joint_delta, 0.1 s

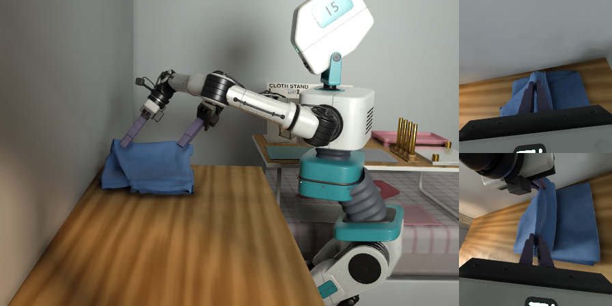R joints 85 12 -75 91 -104 56 66, 515 174 906, 30 70 -65, 35 -71 -61, 10. L joints 110 23 -109 68 74 -83 67, 683 261 907, 46 39 -80, 43 -88 -18, 8. Torso joints 197. Base. Camera -254 1825 1288, 33 -92 -22, -94 -35 4

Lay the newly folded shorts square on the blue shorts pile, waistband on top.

R470539501511508478464495 L474446492447494505503498 B500500500
